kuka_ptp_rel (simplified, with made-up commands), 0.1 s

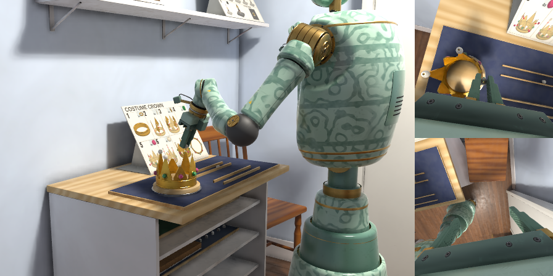R joints 49 86 -24 115 149 -140 82, 351 -447 370, 0 0 -100, 0 -100 0, 110. L joints 26 35 -28 116 66 -114 -106, 481 250 162, 42 0 -91, 0 -100 0, 14. Torso joints 372. Base. Camera -399 1486 438, 53 -83 -17, -84 -54 0

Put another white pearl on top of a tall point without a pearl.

R: PTP_REL {A1 0.03, A2 -0.01, A3 -0.01, A4 0.03, A5 0.03, A6 -0.03, A7 0.06}
L: PTP_REL {A1 -0.18, A2 0.00, A3 -0.06, A4 -0.20, A5 -0.40, A6 0.51, A7 -0.32}
L: GRIP(0.5)
